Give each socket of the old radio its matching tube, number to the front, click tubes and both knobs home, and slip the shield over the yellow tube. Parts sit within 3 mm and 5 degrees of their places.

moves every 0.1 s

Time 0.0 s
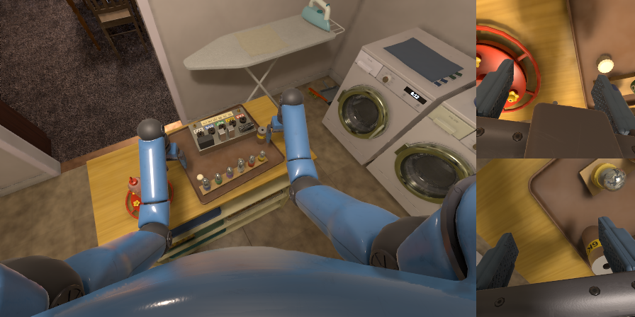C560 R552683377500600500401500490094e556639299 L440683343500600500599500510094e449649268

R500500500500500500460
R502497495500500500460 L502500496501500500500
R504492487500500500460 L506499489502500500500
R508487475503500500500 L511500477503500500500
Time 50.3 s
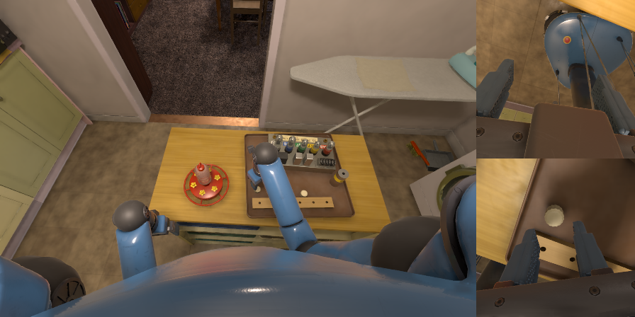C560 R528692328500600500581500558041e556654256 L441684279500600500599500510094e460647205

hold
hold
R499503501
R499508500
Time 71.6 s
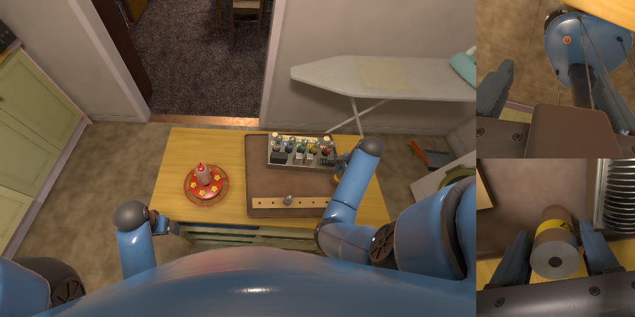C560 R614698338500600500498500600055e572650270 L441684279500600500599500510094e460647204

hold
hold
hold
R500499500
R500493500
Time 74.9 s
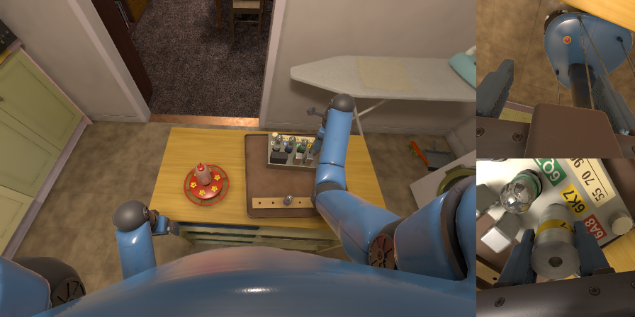C560 R593683370500600500554500584043e572640295 L441684279500600500599500510094e460647205

R500508500
R500507500
R500507500
R500507499
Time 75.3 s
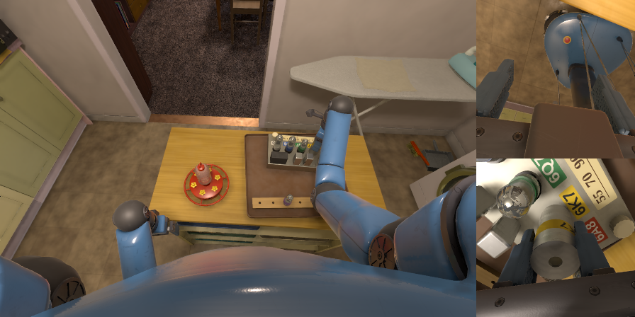C560 R593685371500600500554500584043e572641295 L442684279500600500599500510094e461647205

hold
hold
R501505500
hold
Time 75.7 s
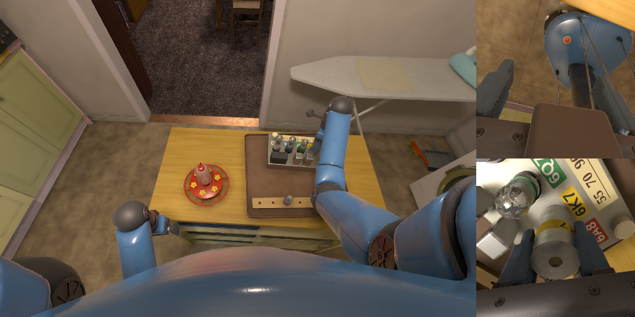C560 R593685370500600500554500584043e572641295 L442684279500600500599500510094e461647205

hold
R500505500
R500507500
R500508499
R500508499
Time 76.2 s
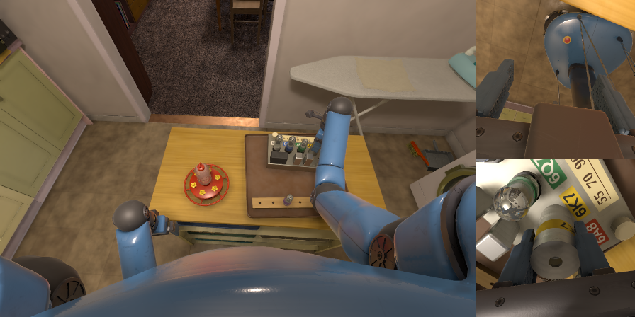C560 R593686371500600500554500584043e572641295 L442684279500600500599500510094e461647205

hold
hold
R501505500
R501502500
R501500500
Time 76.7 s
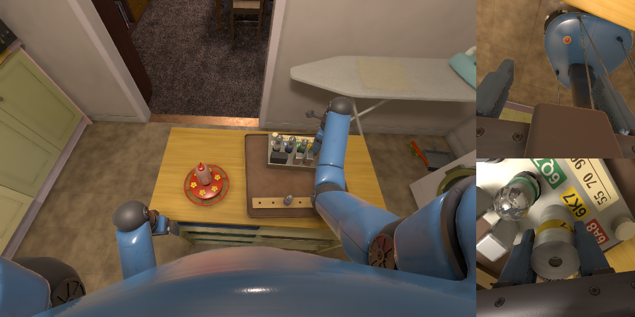C560 R593686370500600500554500584043e572641294 L442684279500600500599500510094e461647205

R500499500
hold
hold
R500499499500500500510
R500499499500500500508
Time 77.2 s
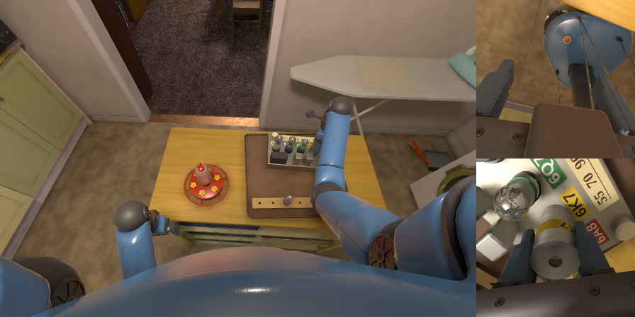C560 R592686370500600500554500584043e572641294 L441684279500600500599500510094e460647204

hold
hold
hold
hold
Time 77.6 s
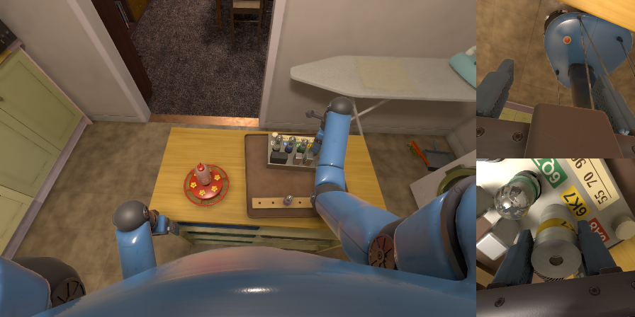C560 R592686370500600500554500584051e572641294 L441684279500600500599500510094e460647205

R500499500
R500493501
R500485500
R500471499503500499500
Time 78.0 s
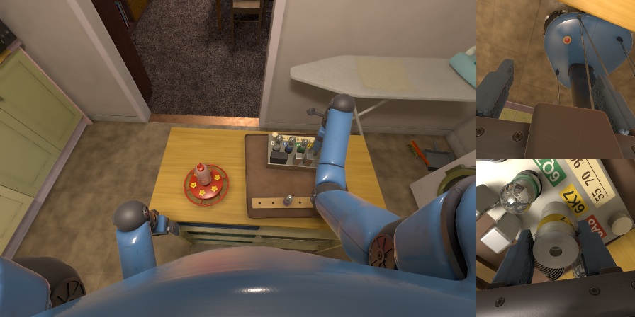C560 R592681370500600501554500584051e572640294 L441684279500600500599500510094e460647204

R500460498507500498500
R497459489512500497500
R494464478516500495509
R491476466515500496500
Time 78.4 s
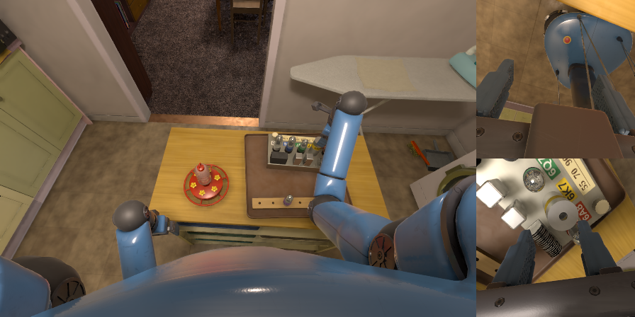C560 R591664363506598521554480582051e570645286 L441684279500600500599500510094e460647204

R488488459511500497500
R490496466506500498500
R494500479
R498502491500500500500
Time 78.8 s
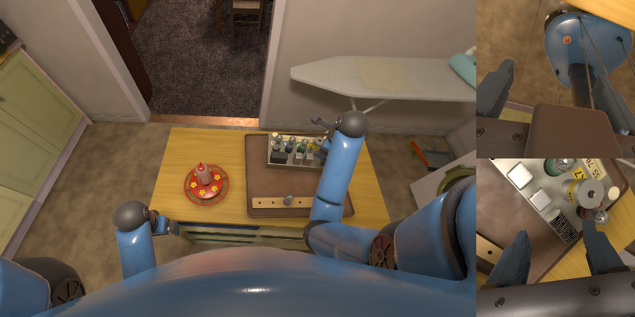C560 R587662351508595529553472580060e565651271 L442684279500600500599500510094e461647205

R500502498
hold
hold
hold
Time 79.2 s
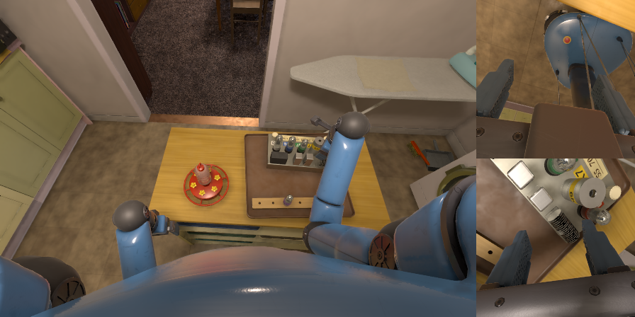C560 R587662350508596528553472580060e565651270 L441684279500600500599500510094e460647204

hold
hold
hold
R500500500
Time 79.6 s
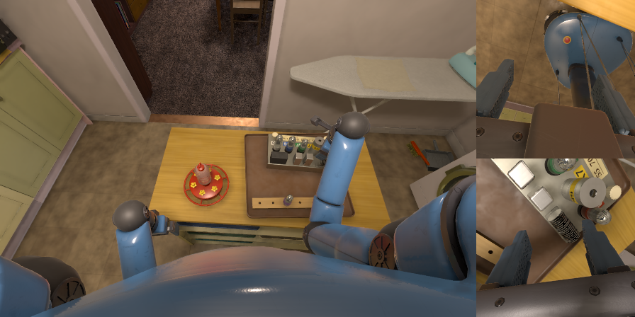C560 R587662351508596528553472580060e565651270 L441684279500600500599500510094e460647204

hold
hold
hold
hold
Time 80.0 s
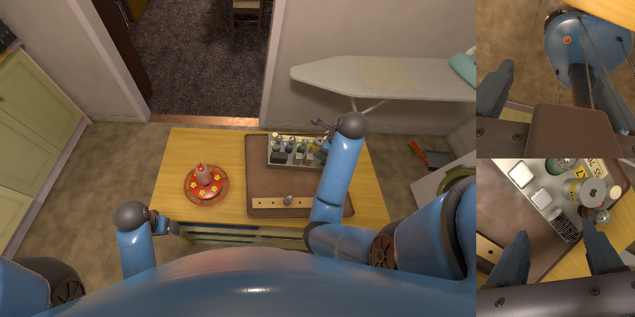C560 R587662350508596528553472580060e565651270 L441684279500600500599500510094e460647205

hold
hold
hold
hold
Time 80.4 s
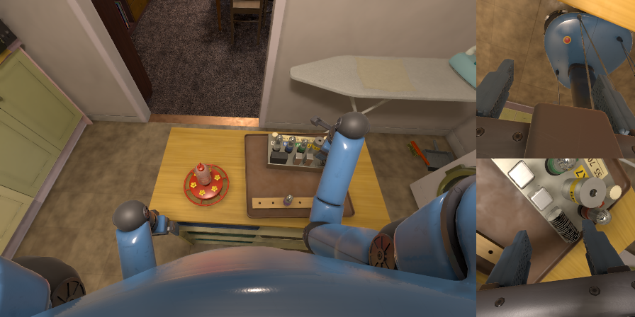C560 R587662350508596528553472580060e565651270 L441684279500600500599500510094e460647204

done
